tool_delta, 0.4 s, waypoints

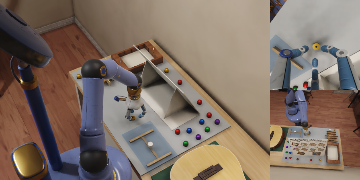R -5 1389 1105, 0 100 1, 61 0 79, 42, tips 0 -29 147, 25 14 147, -25 15 147. Base. Camera 1441, 0 73 68, 100 0 0

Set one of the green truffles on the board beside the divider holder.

R352517480500500500502t500499500i501501500m499501500 B500500500
